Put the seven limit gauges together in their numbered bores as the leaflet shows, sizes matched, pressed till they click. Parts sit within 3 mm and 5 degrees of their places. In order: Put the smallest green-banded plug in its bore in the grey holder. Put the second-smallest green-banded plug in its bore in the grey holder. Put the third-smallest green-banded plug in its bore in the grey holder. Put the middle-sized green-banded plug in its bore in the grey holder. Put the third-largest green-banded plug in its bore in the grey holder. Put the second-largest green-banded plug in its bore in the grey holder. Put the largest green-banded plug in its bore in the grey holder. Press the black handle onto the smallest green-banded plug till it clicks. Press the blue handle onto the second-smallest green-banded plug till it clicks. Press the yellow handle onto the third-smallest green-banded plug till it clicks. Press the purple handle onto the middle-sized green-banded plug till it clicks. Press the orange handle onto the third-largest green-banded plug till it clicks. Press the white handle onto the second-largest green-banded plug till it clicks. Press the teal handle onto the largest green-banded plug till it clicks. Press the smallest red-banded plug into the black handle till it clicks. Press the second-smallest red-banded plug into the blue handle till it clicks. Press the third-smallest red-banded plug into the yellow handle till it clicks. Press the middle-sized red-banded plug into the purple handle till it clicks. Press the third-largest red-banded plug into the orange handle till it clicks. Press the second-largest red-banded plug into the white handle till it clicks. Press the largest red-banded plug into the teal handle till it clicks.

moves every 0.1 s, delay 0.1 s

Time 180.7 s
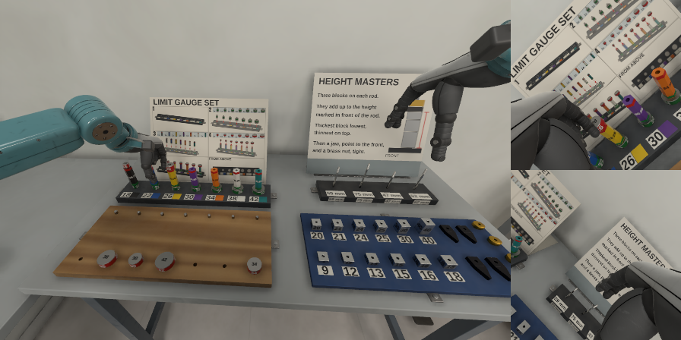C536 R572544330500600500497500600096t515488623i521606624m504606625e620544279 L436589363500600501493501400032t515486624i515421626m506457574e390544280

L497523448
L498525448
L498524448
L498522450
L498520455
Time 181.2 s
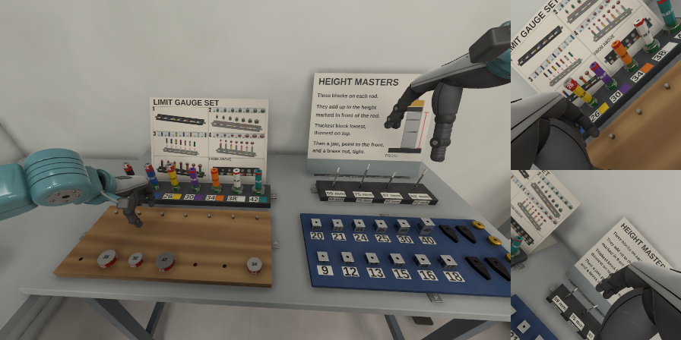C536 R572544330500600500497500600096t515488623i521606624m504606625e620544278 L434601336500600501493501400032t515486624i515421626m506457574e376549263

L498517463
L498513471
L499508481
hold
L500501499
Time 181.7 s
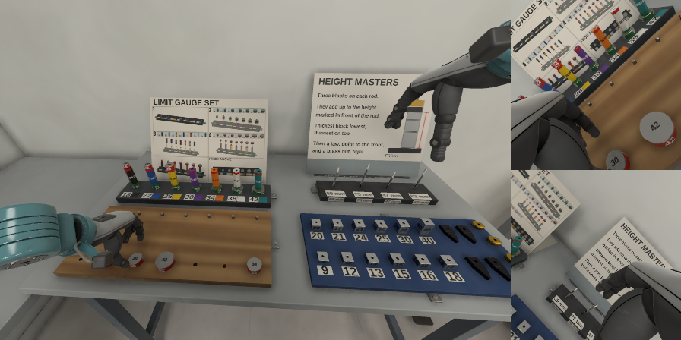C536 R572544330500600500497500600096t515488623i521606624m504606625e620544279 L433609318500600501493501400032t515486624i515421626m506457574e371552251

hold
L500500500
L500501500t500497500i500503500
L500507500t500495500i500505500
L500513500i500505500
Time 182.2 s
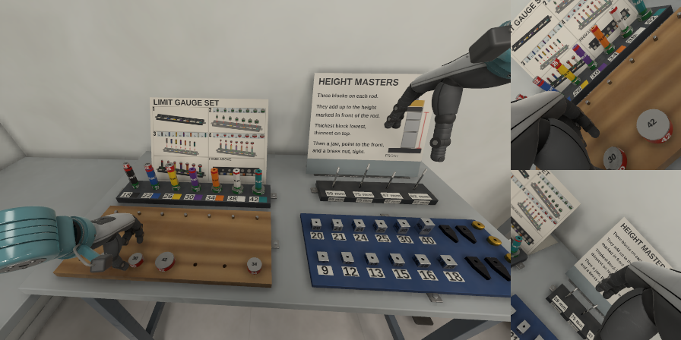C536 R572544330500600500497500600096t515488623i521606624m504606625e620544279 L433609318500600500493500400030t515484624i515422626m506457574e371552251

L500514500t500496500i500506500
L500512500t500496500i500506500e501500503
L500508500t500496500i500506500
L500505500t500496500i500506500
Lt499496500i500506500
